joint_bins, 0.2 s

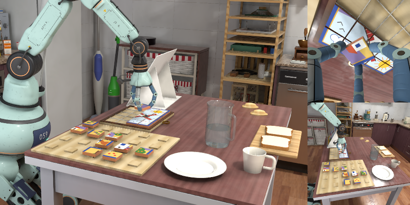R joints -11 17 108 1 40 -77, 447 102 83, 6 6 -100, 4 100 6, 51, tips 0 -35 146, 26 15 145, -30 17 146. Torso joints 176. Base. Camera 852 -1445 527, -22 94 -26, 97 23 4

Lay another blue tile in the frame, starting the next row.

104 130 130 120 120 126 65 128 128 128 128 128 128 128 128 128 128 128 128 128
